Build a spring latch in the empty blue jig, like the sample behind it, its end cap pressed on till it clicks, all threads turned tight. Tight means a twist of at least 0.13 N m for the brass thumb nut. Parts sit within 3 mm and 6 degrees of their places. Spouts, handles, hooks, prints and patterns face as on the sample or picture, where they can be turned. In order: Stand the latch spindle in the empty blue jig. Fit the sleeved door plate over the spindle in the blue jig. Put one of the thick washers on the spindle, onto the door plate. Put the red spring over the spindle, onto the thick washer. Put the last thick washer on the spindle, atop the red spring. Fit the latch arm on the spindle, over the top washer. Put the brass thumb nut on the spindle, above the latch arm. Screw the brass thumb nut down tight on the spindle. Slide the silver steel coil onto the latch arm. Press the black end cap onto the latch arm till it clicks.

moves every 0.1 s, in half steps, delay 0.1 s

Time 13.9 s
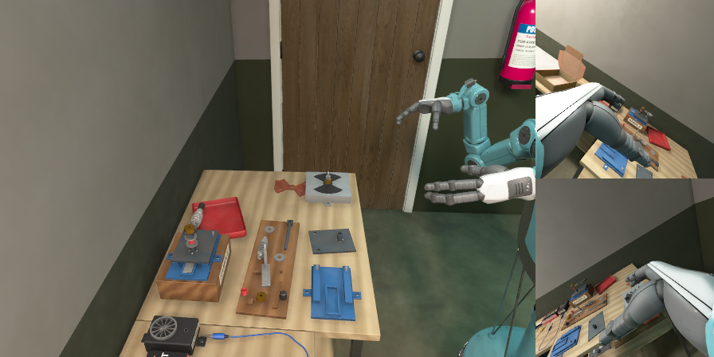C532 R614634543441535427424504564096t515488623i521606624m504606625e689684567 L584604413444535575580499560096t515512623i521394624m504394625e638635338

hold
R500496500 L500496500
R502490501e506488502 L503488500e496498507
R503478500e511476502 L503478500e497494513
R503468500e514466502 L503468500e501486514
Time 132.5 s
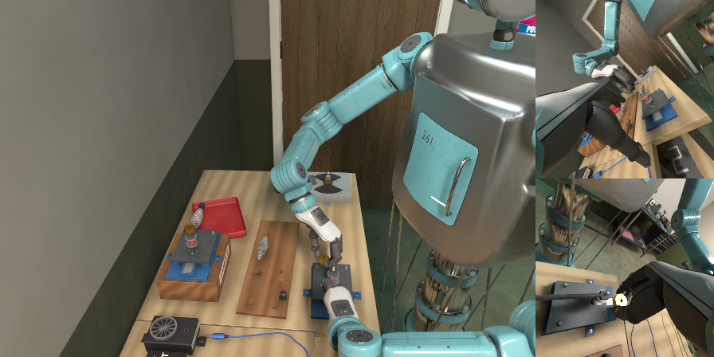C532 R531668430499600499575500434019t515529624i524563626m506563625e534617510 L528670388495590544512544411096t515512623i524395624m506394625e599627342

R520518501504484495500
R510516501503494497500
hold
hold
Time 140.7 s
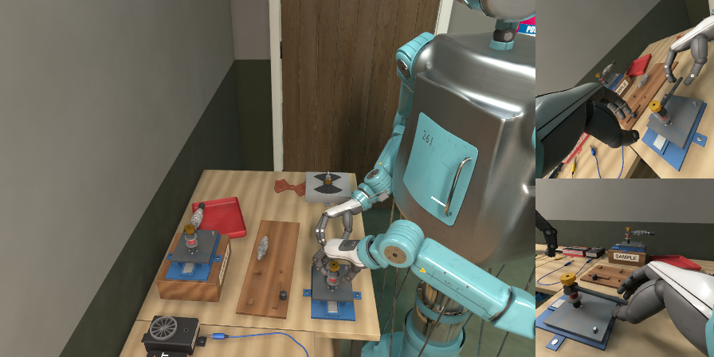C532 R538684458479574436402489519024t515528624i524566625m506566625e609632544 L533666417491599514587514454033t515477624i524429626m506430625e616642362

L504494541491462489500
L504496541489464491500e479510561
L504498541489464491500e466502539
L503502539491464492500e466500542
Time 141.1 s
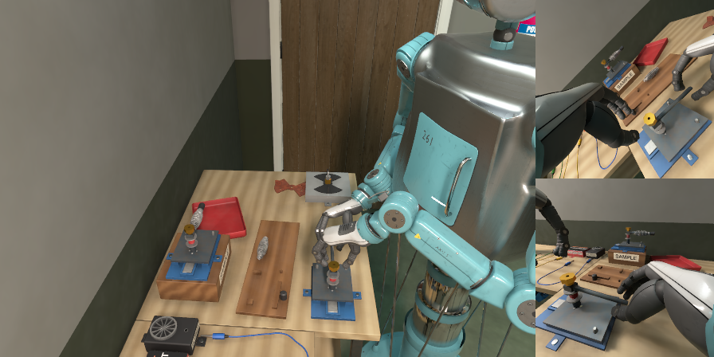C532 R538684458479574436402489519024t515528624i524566625m506566625e609632544 L534665424495600507597506475033t515477624i524429626m506430625e614644374

L504512532492470493500
L503522524494480495500
L501518511497490497500
hold
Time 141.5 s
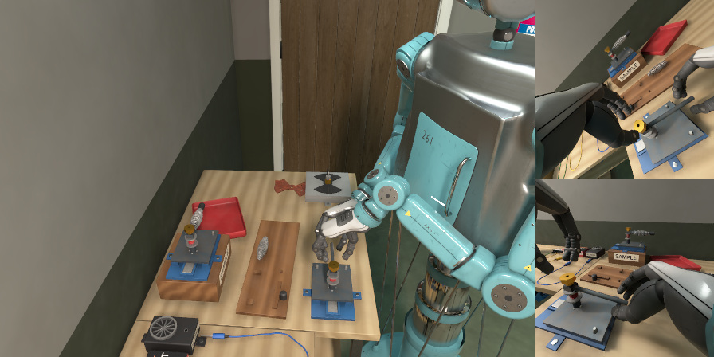C532 R538684458479574436402489519024t515528624i524566625m506566625e609632544 L535667430500600500600500496033t515477624i524429626m506430625e610645383

L500500500
hold
hold
Rt500505500i500496500m500495500
hold
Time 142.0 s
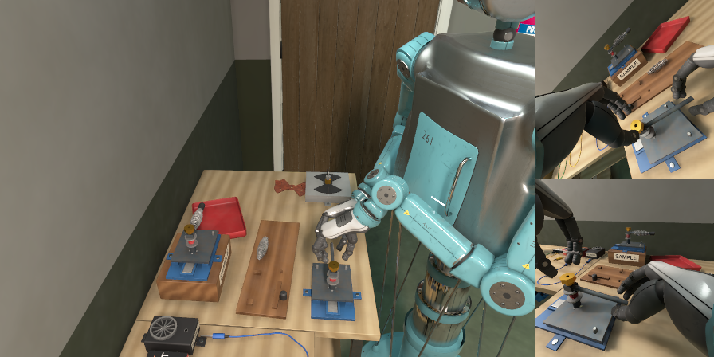C532 R538684458479574436402489519024t515528624i524566625m506566625e609632544 L535668431500600500600500497033t515477624i524429626m506430625e610645383

Ri500496500m500495500
Rt500505500i500496500m500495500
Ri500496500m500495500
Rt500504500i500496500m500495500
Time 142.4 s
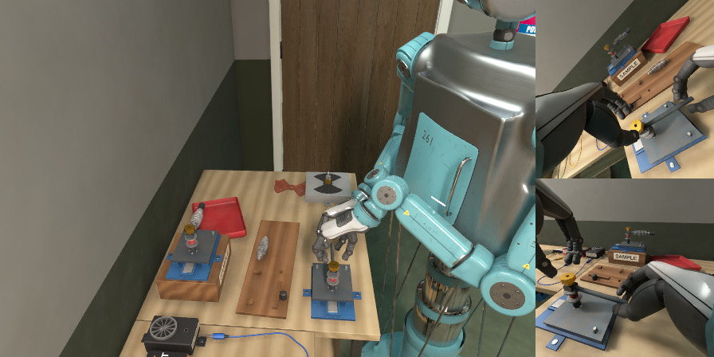C532 R538684458479574436402489519012t516534624i524561625m506560626e609632544 L535668431500600500600500497033t515477624i524429626m506430625e610645383

Rt500505500i500496500m500494500
Ri500496500m500494500
Rt500500499i500496500m500499499
Rt500499499
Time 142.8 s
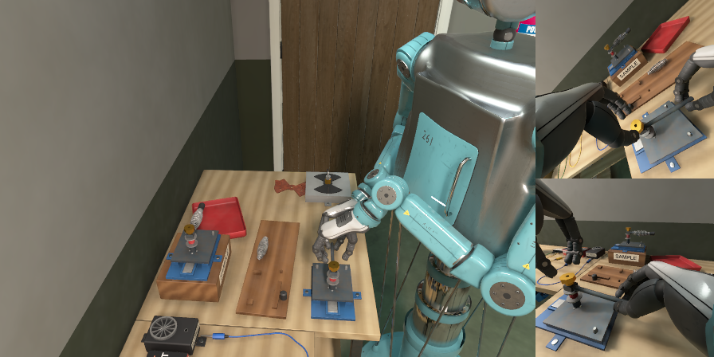C532 R538684458479574436402489519005t516536625i524557625m506555627e609632544 L535668431500600500600500497033t515477624i524429626m506430625e610645383

Rt500506498i499499499m500496498
Rt500511497i499498499m500494498
Ri499499499
Ri499498499
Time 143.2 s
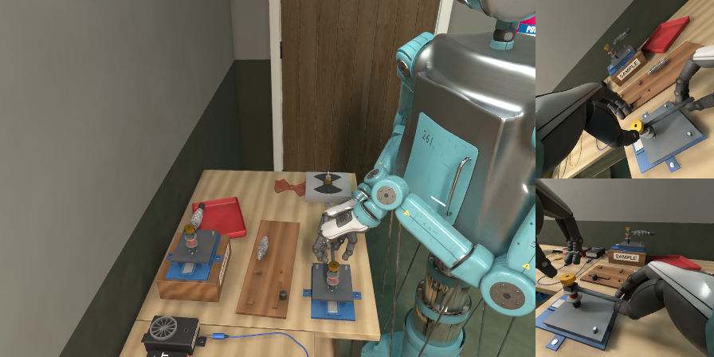C532 R538684458479574436402489519004t515537624i524556625m506555626e609632544 L535668431500600500600500497033t515477624i524429626m506430625e610645383

Ri499497499
hold
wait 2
R500496500504502498500t501509498 L500506500
R501490498510502498500i500496499 L500514500
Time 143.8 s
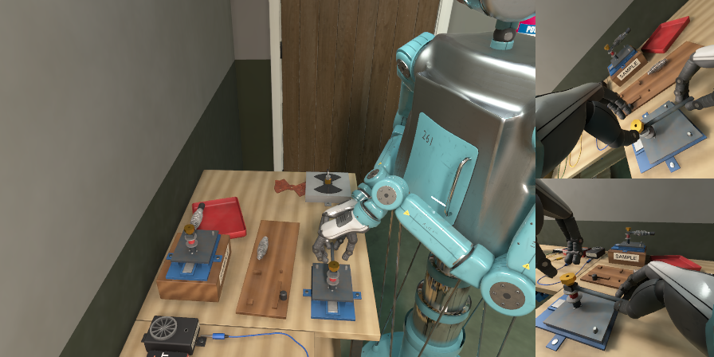C532 R538684458479575437402489519003t515538624i523557625m507555626e609632544 L535669431500600500600500497033t515477624i524429626m506430625e610645383

R501488498514502499500m499494497 L500522500
R503488497515502497500t501509497 L500524500
R503490497511502496500 L501524498
R501494498506502500500t501510497 L501522498
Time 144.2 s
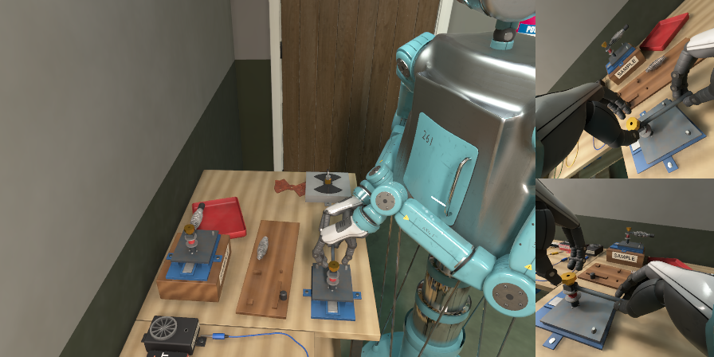C532 R538682458480580444403488519003t515538625i524556625m506555626e607632543 L535673431500600500600500497033t515477624i524429626m506430625e612645383

R500498500 L500518500
R500500500500500500500i499496498
hold
hold
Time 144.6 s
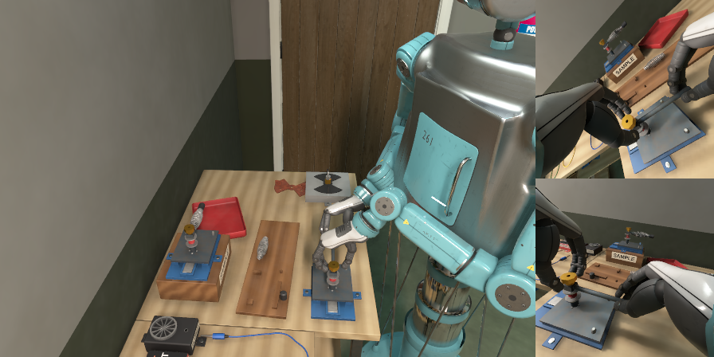C532 R538681458479581445403488519003t515538625i524556625m506555626e607633543 L535676431500600500600500497033t515477624i524429626m506430625e613645383

Lt500498500i500503500m500503500
Lt500495500i500505500m500505500
Li500505500
Lt500496500i500506500m500505500
Lt500496500i500506500m501500500
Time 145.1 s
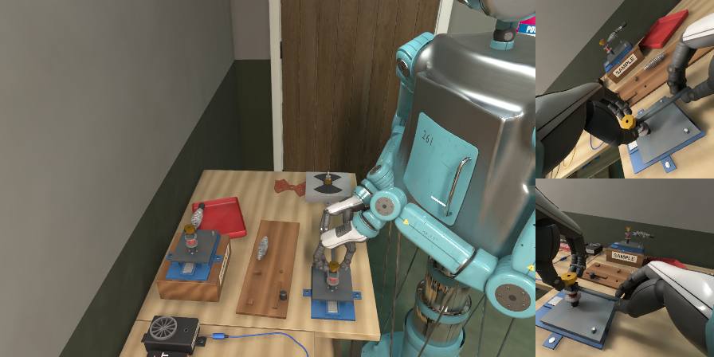C532 R538681458479581445403488519003t515538625i524556625m506555626e607633543 L535676431500600500600500497024t515473624i524434626m506433626e613645383

Li500506500m500499500
Lt500499499i500501499m500502499
Lt500495499i499503499m500505499
Lt501491497i499505498m500506498
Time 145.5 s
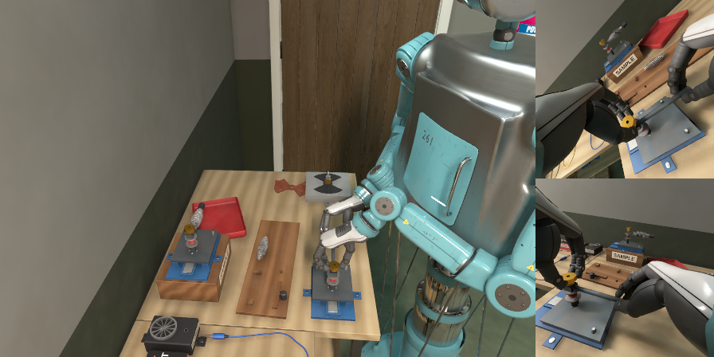C532 R538681458479581445403488519003t515538625i524556625m506555626e607633543 L535675431500600500600500497022t515472624i524436626m506434625e613645383

hold
L500500500501508498500t500492499m500504499
L500500500501544498500t500493499
L498500499500584500500
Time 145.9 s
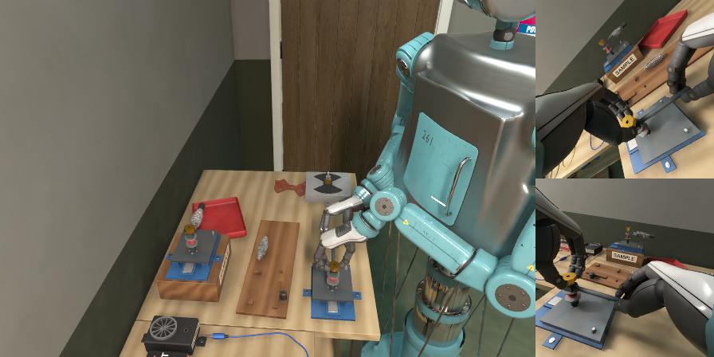C532 R538681458479581445403488519003t515538625i524556625m506555626e607633543 L535676431500600500600500492020t515471624i524437625m507436625e611645379

R500500500 L500500497500606500500t501492498
L500500497500610500500t501491497m499505498
L498500499501610498500t501489497i499506498
L498500499501610498500m500506498
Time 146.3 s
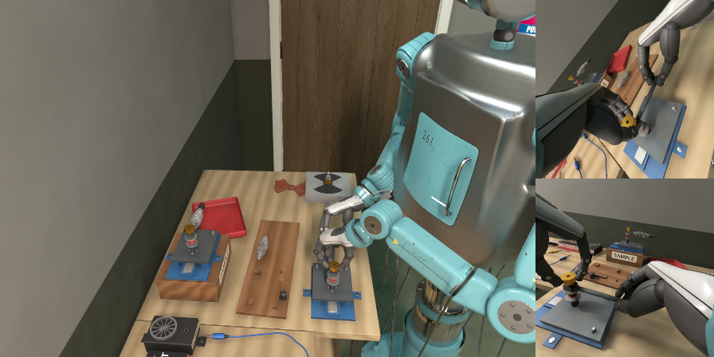C532 R538681458479581445403488519003t515538625i524556625m506555626e607633543 L535676431500600499569499427019t516471624i524437625m506436625e597636360

L498500499503610500500
L498500499503610500500
L498500499501610498500t500490497
L497500500500612500500
